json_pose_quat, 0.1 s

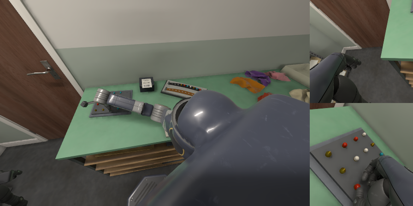R 616 -206 32, -1 0 -100, 89 -45 -1, 7, tips 18 31 107, 18 63 108, 6 43 74, -10 40 66, -21 39 59. L 442 220 150, 0 0 -100, -100 0 0, 96, tips 15 12 123, 21 -106 124, 4 -106 125, -13 -107 122, -28 -104 102. Base. Head -50 48. Camera 84 -60 597, 43 -51 -75, -76 -65 0
{"right": {"position": [0.616, -0.206, 0.032], "rotation": [0.002, -0.851, -0.525, 0.002], "gripper": 0.007, "thumb": [0.018, 0.031, 0.107], "index": [0.018, 0.063, 0.108], "middle": [0.006, 0.043, 0.074], "ring": [-0.010, 0.040, 0.066], "little": [-0.021, 0.039, 0.059]}, "left": {"position": [0.442, 0.220, 0.150], "rotation": [0.001, 0.707, -0.707, -0.001], "gripper": 0.096, "thumb": [0.015, 0.012, 0.123], "index": [0.021, -0.106, 0.124], "middle": [0.004, -0.106, 0.125], "ring": [-0.013, -0.107, 0.122], "little": [-0.028, -0.104, 0.102]}, "base": [0.000, 0.000, 0.000], "head": [-0.867, 0.841]}

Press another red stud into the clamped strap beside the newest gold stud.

{"right": {"position": [0.616, -0.205, 0.022], "gripper": 0.005, "thumb": [0.018, 0.033, 0.107], "index": [0.018, 0.060, 0.108], "middle": [0.006, 0.043, 0.073], "ring": [-0.010, 0.041, 0.066]}, "left": {"position": [0.442, 0.220, 0.149]}, "head": [-0.865, 0.841]}
